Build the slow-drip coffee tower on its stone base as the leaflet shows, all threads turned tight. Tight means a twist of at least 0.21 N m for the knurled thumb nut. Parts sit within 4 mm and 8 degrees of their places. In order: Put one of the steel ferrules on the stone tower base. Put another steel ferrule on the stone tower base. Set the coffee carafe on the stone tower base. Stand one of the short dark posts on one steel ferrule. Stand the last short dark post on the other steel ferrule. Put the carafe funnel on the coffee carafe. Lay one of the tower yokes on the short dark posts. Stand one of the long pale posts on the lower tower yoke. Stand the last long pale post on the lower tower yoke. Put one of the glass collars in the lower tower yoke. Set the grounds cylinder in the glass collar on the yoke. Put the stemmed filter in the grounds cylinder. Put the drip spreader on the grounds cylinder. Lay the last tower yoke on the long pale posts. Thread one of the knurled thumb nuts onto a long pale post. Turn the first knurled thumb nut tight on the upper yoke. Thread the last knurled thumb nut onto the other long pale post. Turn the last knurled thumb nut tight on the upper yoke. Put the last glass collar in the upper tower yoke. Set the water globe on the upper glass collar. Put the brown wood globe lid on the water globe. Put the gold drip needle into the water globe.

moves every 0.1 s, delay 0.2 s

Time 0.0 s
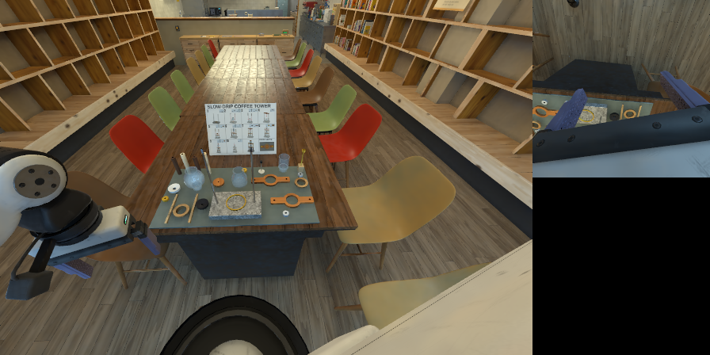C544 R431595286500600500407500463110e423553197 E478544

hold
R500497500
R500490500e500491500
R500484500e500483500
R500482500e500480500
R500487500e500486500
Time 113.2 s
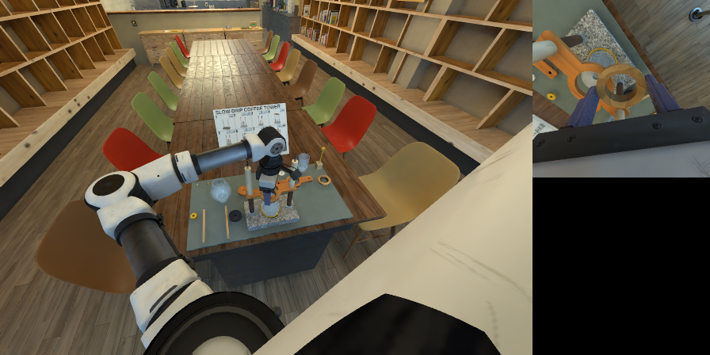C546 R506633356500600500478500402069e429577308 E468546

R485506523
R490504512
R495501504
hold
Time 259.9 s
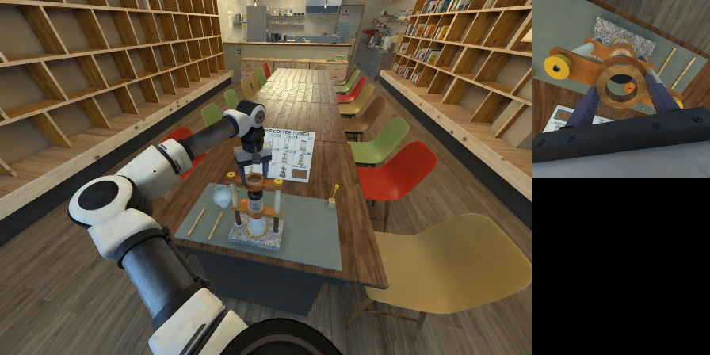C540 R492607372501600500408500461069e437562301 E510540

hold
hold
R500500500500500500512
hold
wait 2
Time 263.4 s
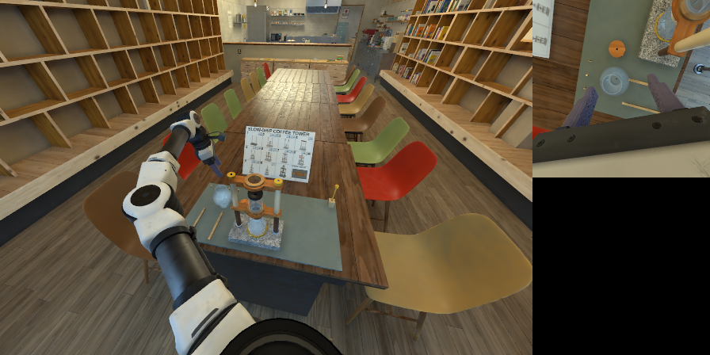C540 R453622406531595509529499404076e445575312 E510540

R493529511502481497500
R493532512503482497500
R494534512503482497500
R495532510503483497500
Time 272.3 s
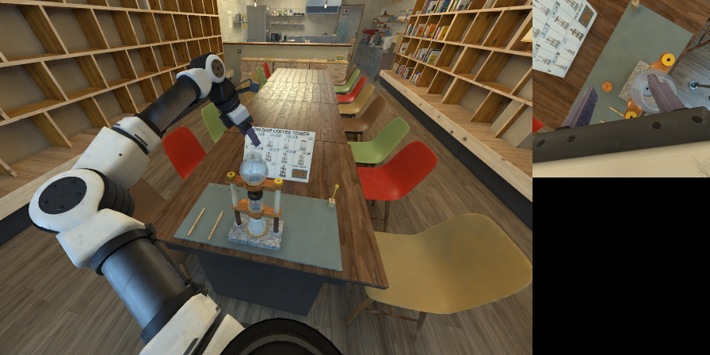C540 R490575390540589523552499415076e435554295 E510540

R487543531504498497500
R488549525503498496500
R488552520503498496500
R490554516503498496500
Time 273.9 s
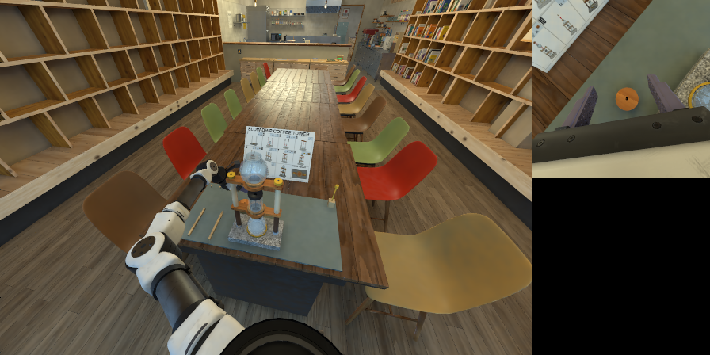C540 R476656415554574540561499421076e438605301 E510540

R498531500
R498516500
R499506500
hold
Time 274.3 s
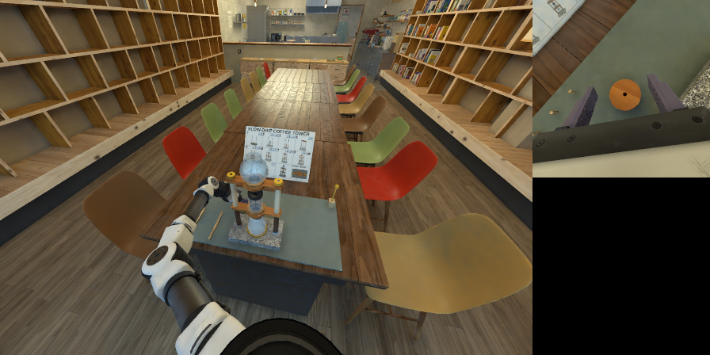C540 R475673415555572543562499421076e442615301 E510540

R500500500
R500502500
R501511500
R501520501
R501523501
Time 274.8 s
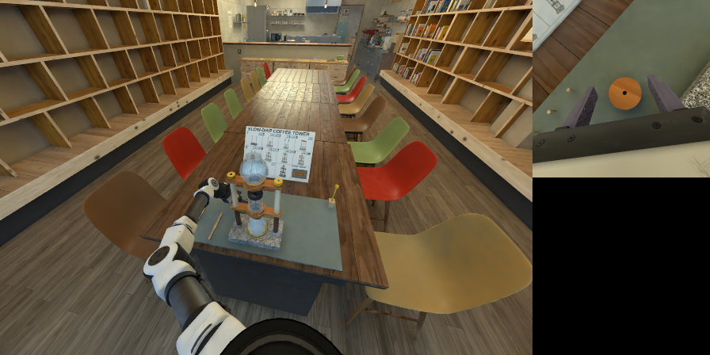C540 R475674415555572543562499421076e443616301 E510540

R500519501
R500510500
hold
R500500500
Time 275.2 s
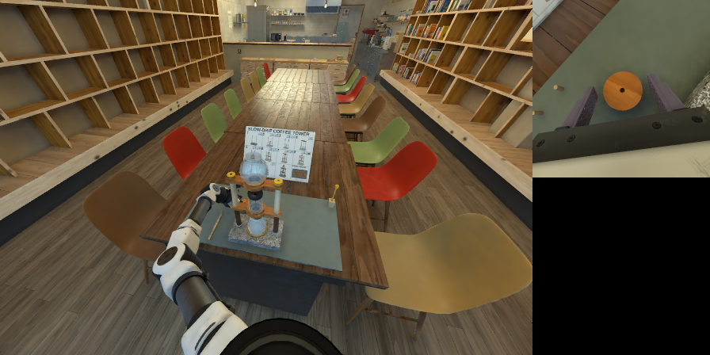C540 R475682415555572542562499421076e446619302 E510540

R499500500500500500460
R500500500500500500460
R500500500500500500460
hold
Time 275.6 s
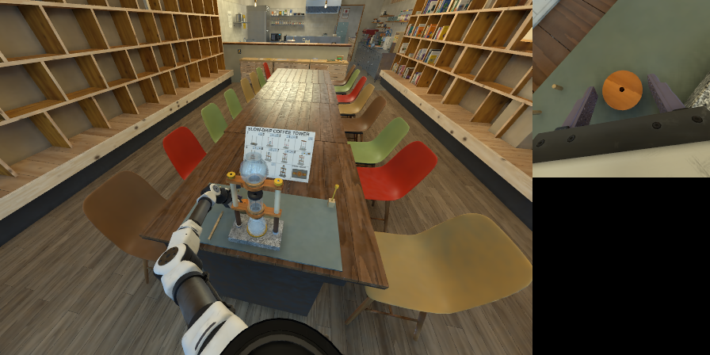C540 R475683415555572543562499421076e447620302 E510540

R500500500500500500460
R500500500500500500460
R500498500500500500490
R500489500500500500490
R501477500500500500490
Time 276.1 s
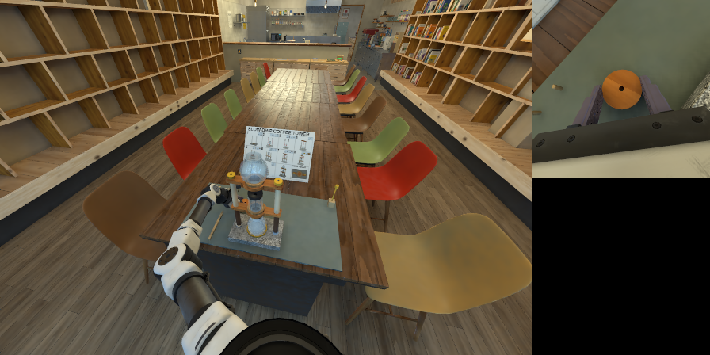C540 R475683415555572543562499421055e447620302 E510540

R502463500
R503453499
R504447499
R504446499
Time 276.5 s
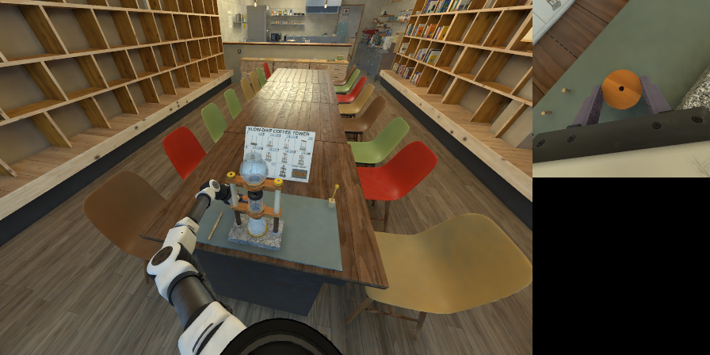C540 R476674415555572543562499422055e443616301 E510540

R505445500500500499500
R506444499
R506444499
R506444499
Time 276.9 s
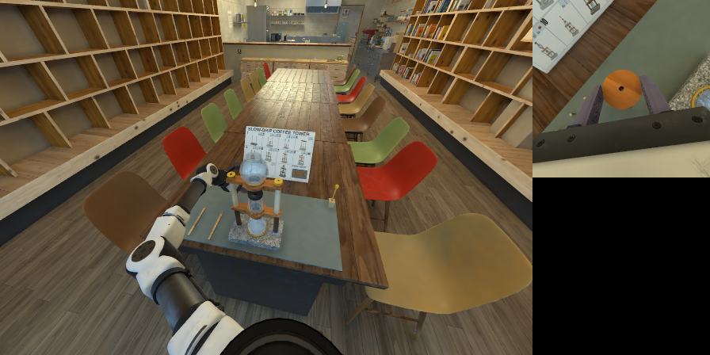C540 R477652415555572543562499422055e437606300 E510540

R506445498
R506445497
R506446495
R506445493
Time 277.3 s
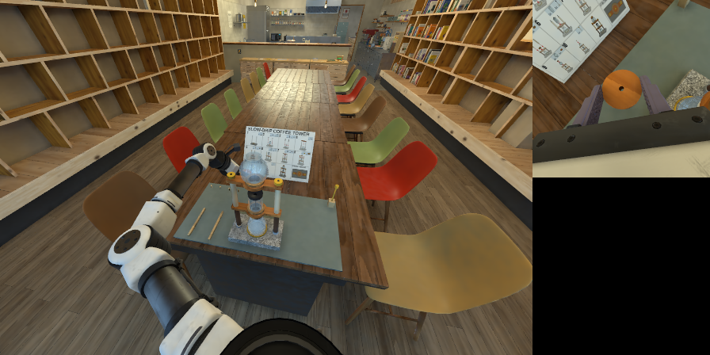C540 R480629414555572543562499422055e434594300 E510540

R507446490
R507446487
R508448484
R508449481e495470490
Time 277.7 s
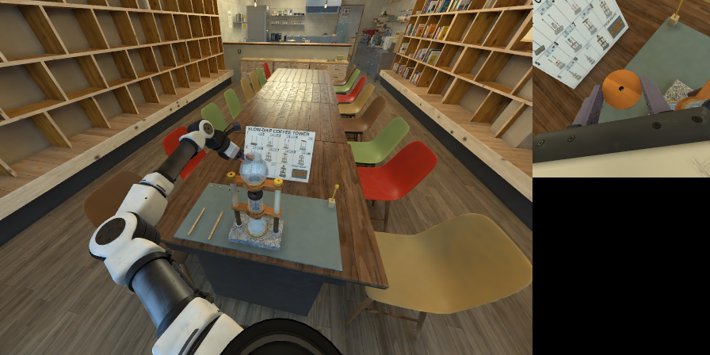C540 R482607411555572543562499422055e433583299 E510540

R509451476
R509454471
R511460465
R514467460
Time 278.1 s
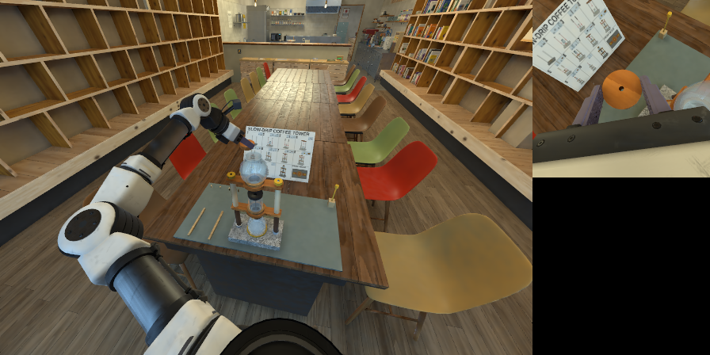C540 R486586404555572543562499422055e430571295 E510540

R517479456
R518490455
R515501462
R512505472
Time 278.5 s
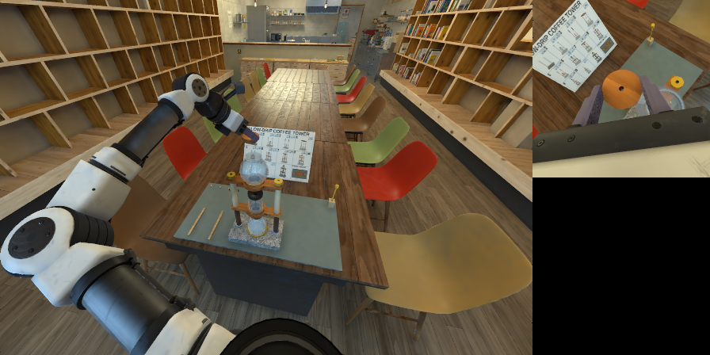C540 R491572388555572543562500422055e426564285 E510540

R507505485
hold
R500501500
hold
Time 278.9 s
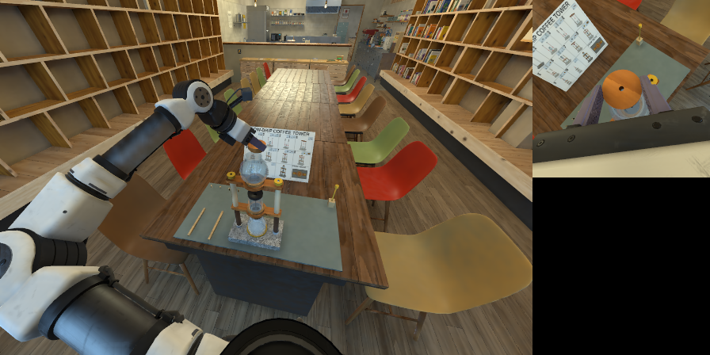C540 R496573376555572543562499421055e422564277 E510540

hold
hold
R496502497
R492504494
R491505493
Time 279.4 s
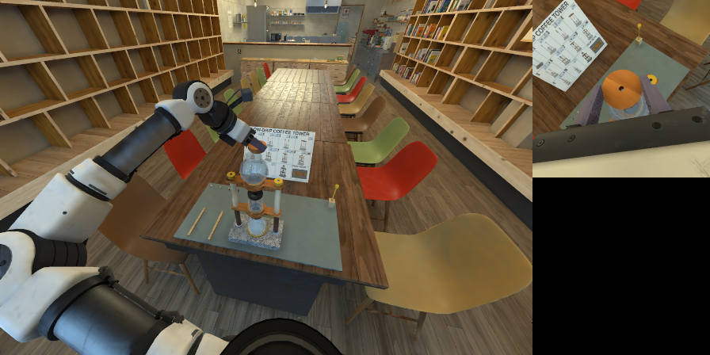C540 R496573375555572543562499421055e422564277 E510540

R494506495
R496507498
R499507499
R500506500
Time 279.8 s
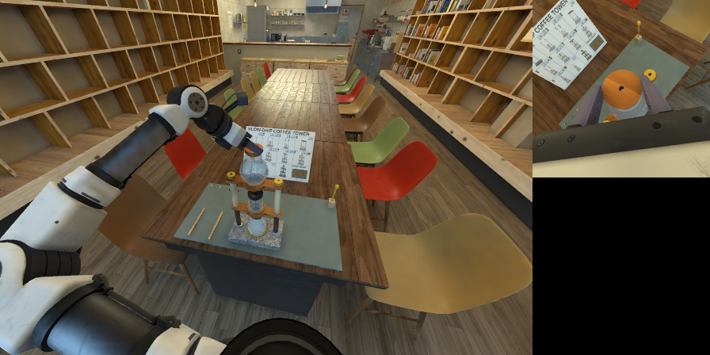C540 R493575373555572543562499421055e421566274 E510540

R500506500
R500506500
R500506500
R500504500
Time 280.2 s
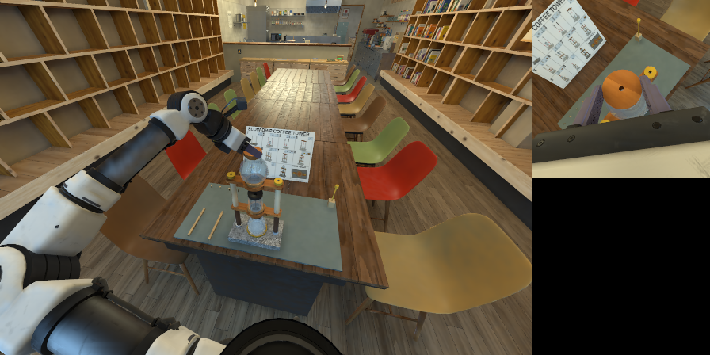C540 R493578373555572543562499421055e420568273 E510540

hold
hold
R500501500500500500514
hold
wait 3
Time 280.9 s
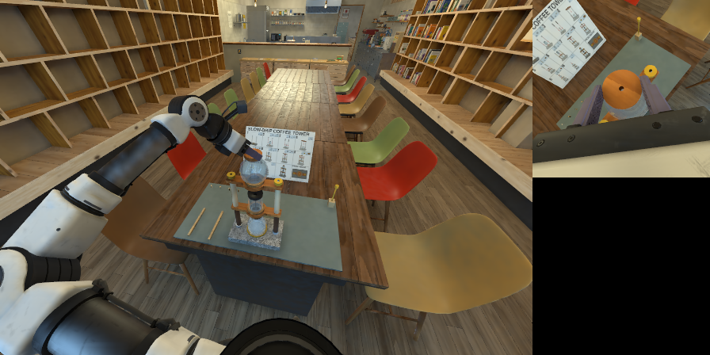C540 R493579373555572543562499421055e420569273 E510540

hold
R500495500
R501486501
R507485506500500500467
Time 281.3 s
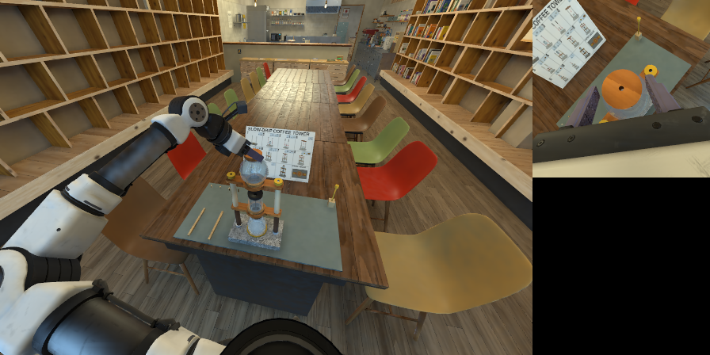C540 R493580373555572543562499421069e420569273 E510540

R517492513
R528504521499499501500
R536512527498497503500
R541517530496495506500
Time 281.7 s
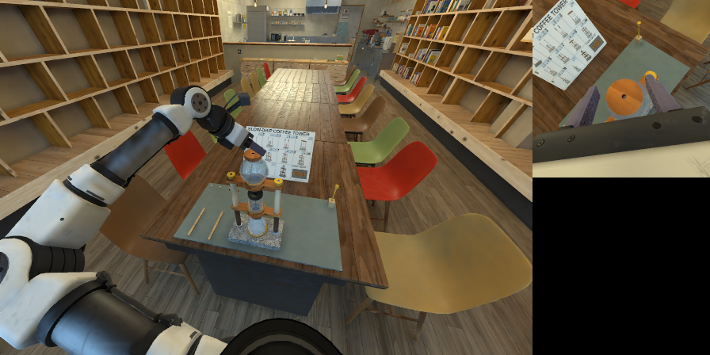C540 R496575375555572543562499421063e422566276 E510540

R541519531494493507500
R541522529493491508500
R541524527492490509500
R542526524491490510500
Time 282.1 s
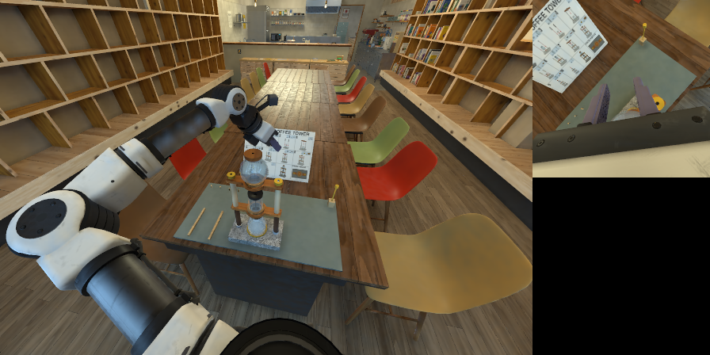C540 R512581387548578541566499425036e431558292 E510540

R542528521490490509500e548491542
R542531517490490509500e548503541
R542533513490489508500e549507538
R542534511490490508500
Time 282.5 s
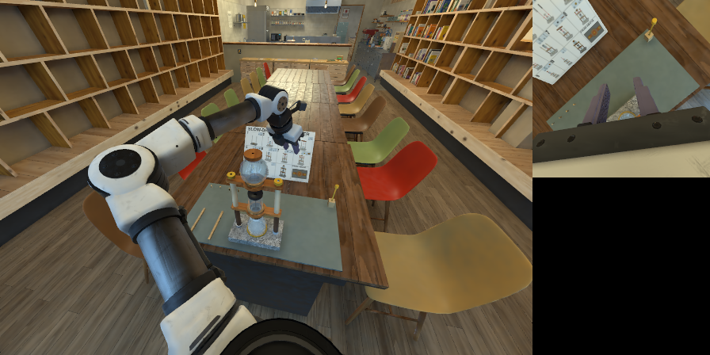C540 R529591397532588536576499435036e449551309 E510540

R541535510491491507500
R541536510492493506500
R541536510494494504500
R542536511497496503500
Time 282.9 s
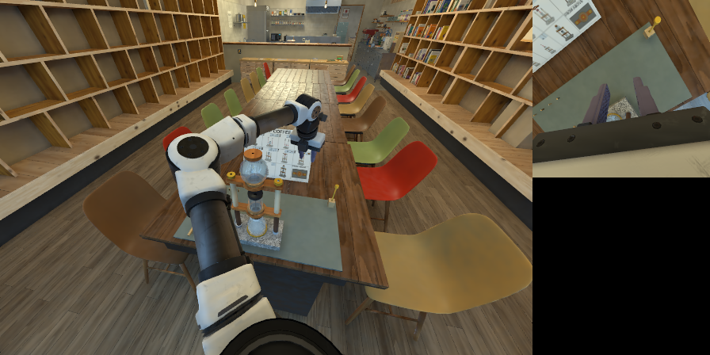C540 R546605402518595526584499446036e470554323 E510540

R542535511
R542536512500500500500
R542536513
R542536513
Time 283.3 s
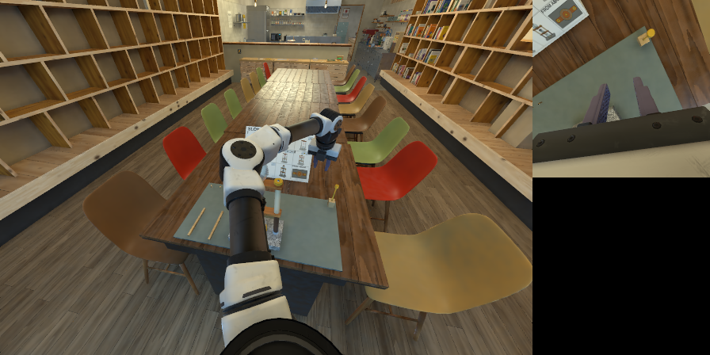C540 R563620406512597521587499451036e490561331 E510540

R542535513
R536532512
R529525509
R518515506
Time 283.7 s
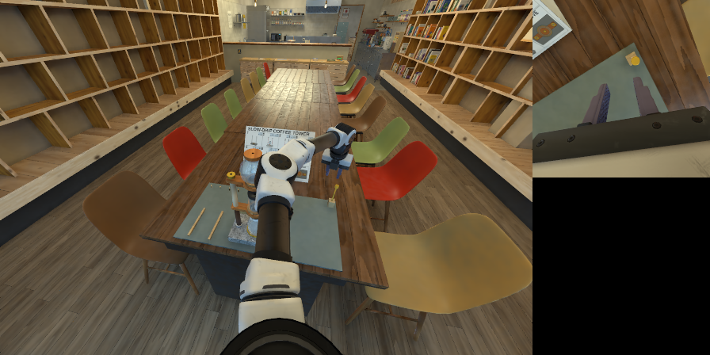C540 R580635411512597520587499451036e510572334 E510540

R508506503
hold
hold
R500500501
